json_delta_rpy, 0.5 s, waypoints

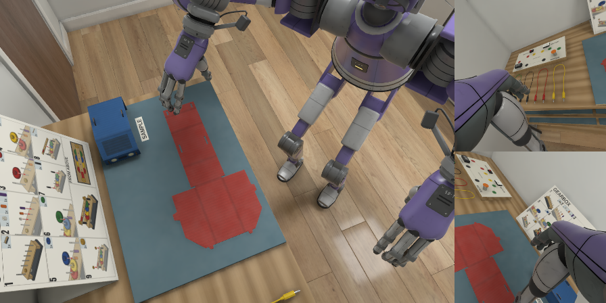R 501 -238 1070, 0 0 -100, 100 0 0, 96, tips 15 -12 123, 21 106 124, 4 106 125, -13 107 122. L 508 258 1080, 0 0 -100, -100 0 0, 96, tips 15 12 123, 21 -106 124, 4 -106 125, -13 -107 122. Base. Camera 822 131 1671, -37 -31 -88, -62 79 -2

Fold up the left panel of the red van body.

{"right": {"position": {"x": -0.1, "y": 0.7, "z": 0.3}}, "left": {"position": {"x": -0.2, "y": 0.9, "z": -0.2}, "rotation": {"roll": 0.0, "pitch": 0.1, "yaw": 0.0}}, "base": {"forward": 0.6, "left": -14.5, "turn_left": 1.5}}
